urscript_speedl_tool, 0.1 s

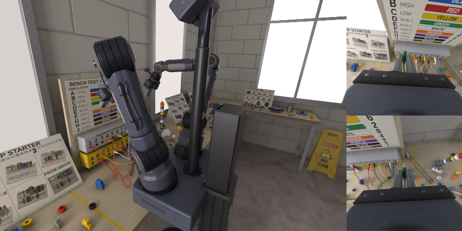R -176 246 1161, -43 87 25, 51 0 86, 11. L -358 242 851, -61 71 35, 50 0 87, 11. Base. Camera 679, 1 32 95, 100 -4 0

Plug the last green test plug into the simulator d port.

speedl(in_tool([0.002, 0.000, 0.003, 0.00, 0.00, 0.00]), a=5) # right
rq_move(255) # right
speedl(in_tool([0.000, 0.000, 0.000, 0.00, 0.00, 0.00]), a=5) # left
rq_move(255) # left
set_base([0.000, 0.000, 0.00])
